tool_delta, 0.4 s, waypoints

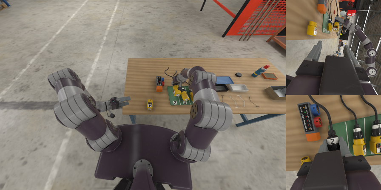R 297 701 555, -4 94 34, 100 3 2, 39. L -112 628 332, 90 23 37, 26 -97 -3, 72. Camera 1692, 0 85 52, 100 0 0

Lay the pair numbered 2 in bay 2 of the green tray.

R504525508496500498490 L500500500500500500500
